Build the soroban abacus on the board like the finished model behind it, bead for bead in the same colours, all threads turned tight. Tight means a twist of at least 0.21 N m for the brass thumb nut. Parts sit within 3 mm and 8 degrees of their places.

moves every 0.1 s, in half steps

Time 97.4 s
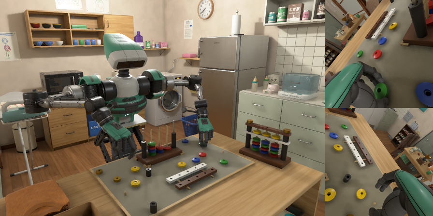C515 R462599451500600500592500460046t515516624i523577625m507577626r490541566l479539559e362556492 L553631541500600500491500600033t515480625i524433626m506431626r490459566l479460559e556564648

L499498502t501485497i499507498m500504498r500500497l500500497
L500482500t501483496i499508498m500506498
L498462499r500500497
L489432494t502485497r500500497l501499498
L477412491i499509498m500507498l501499498
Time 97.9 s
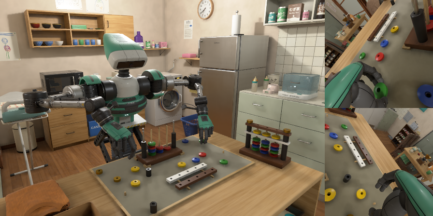C515 R463599451500600500592500460046t515516624i523577625m507577626r490541566l479539559e362556492 L553626541500600500490500600031t515477624i524433626m506430625r490459563l479460557e555563648

L460400480500502500500r500500497l501499498
L446400472r500500497l500500498e512478474
L437402468500504500500e514472461
L435404467i498508498r500499497l500500498e514470453
L432408467e513468445
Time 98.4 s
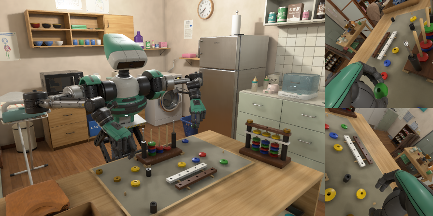C515 R462600451500600500592500460046t515516624i523577625m507577626r490541566l479539559e362557492 L540600534500600500492500600031t515478624i524434626m506431625r490459559l479460553e558557641

L427414464499502502500e510462436
L416428458499504502500r499499498l500499499
L407444454
L400464451500502500500
L400482451500502500500
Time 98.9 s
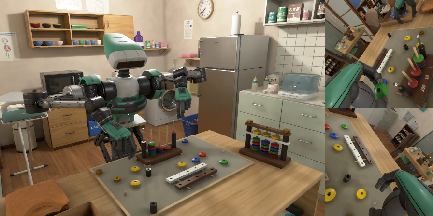C515 R462599452500600500592500460046t515516624i523577625m507577626r490541566l479539559e362557492 L519584524500600500494500600031t515478624i524433626m506431625r490458556l478458551e559548622

L412504458
L432520467e490486436
L461532482
L486532492
L500522500
